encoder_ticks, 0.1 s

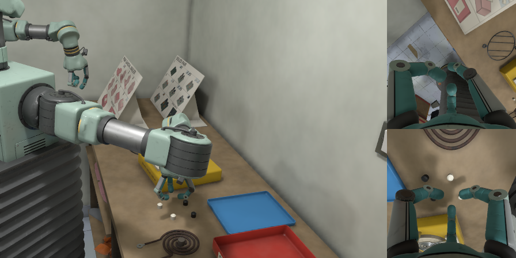R joints 83 90 -98 132 -128 94 91, 291 -417 72, 0 1 -100, -24 97 0, 33, tips 0 -24 132, 21 12 132, -21 12 133. L joints 106 44 -96 106 -122 102 -15, 535 216 239, 26 0 -97, 68 -71 18, 10, tips 0 -1 147, 16 -9 108, -17 -9 108. Torso joints 351. Base. Camera -585 -945 756, 81 44 -40, 50 -86 8
2994,3072,936,3553,588,3121,3085,33,0,-24,132,21,12,132,-21,12,133,3259,2546,957,3252,658,3212,1881,10,0,-1,147,16,-9,108,-17,-9,108,351,0,0,2048

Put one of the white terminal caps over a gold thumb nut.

2941,3087,897,3532,568,3028,3102,33,0,-24,132,21,12,133,-21,13,133,3258,2545,957,3250,658,3212,1880,10,0,-1,147,16,-10,109,-17,-9,108,351,0,0,2048
